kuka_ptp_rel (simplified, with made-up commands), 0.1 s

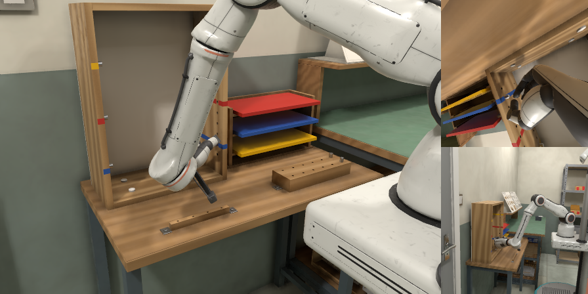R joints -32 58 101 -132 86 10, 689 64 124, 40 -90 19, 80 24 -55, 0, tips 25 52 152, 26 80 154, 9 61 102, -14 57 91, -30 56 82. Torso joints 515. Base. Camera -182 562 480, 80 -49 -35, -52 -85 0

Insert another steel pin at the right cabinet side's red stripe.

PTP_REL {A1 -0.38, A2 -1.49, A3 2.18, A4 0.99, A5 -0.16, A6 4.69}
GRIP(2.4)
SET_thumb({thumb_x 0.3, thumb_y 2.5, thumb_z -0.7})
SET_index({index_x 0.6, index_y -2.4, index_z -1.1})
